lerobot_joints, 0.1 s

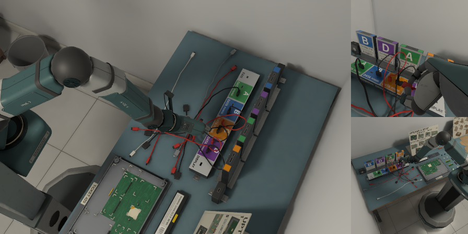R joints 61 53 107 -25 44, 384 -513 129, 49 -2 -87, -9 -100 -2, 3, tips 18 34 106, 18 59 108, 6 46 63. Torso joints 768. Base. Camera -181 -760 1431, 39 23 -89, 39 -92 -7
{"j1.pos": 61.0, "j2.pos": 53.0, "j3.pos": 106.9, "j4.pos": -24.9, "j5.pos": 44.3, "grip.pos": 3, "thumb_x.pos": 18.2, "thumb_y.pos": 33.8, "thumb_z.pos": 105.9, "index_x.pos": 18.2, "index_y.pos": 58.7, "index_z.pos": 107.8, "middle_x.pos": 6.0, "middle_y.pos": 45.6, "middle_z.pos": 62.8, "t1.pos": 768.5, "forward.pos": 0.0, "left.pos": 0.0, "turn_left.pos": 0.0}

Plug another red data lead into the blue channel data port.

{"j1.pos": 61.1, "j2.pos": 55.2, "j3.pos": 96.6, "j4.pos": -17.0, "j5.pos": 44.0, "grip.pos": 0, "thumb_x.pos": 19.2, "thumb_y.pos": 42.3, "thumb_z.pos": 101.9, "index_x.pos": 19.8, "index_y.pos": 50.2, "index_z.pos": 103.5, "middle_x.pos": 6.0, "middle_y.pos": 45.6, "middle_z.pos": 62.7, "t1.pos": 768.5, "forward.pos": -0.1, "left.pos": 0.0, "turn_left.pos": 0.0}
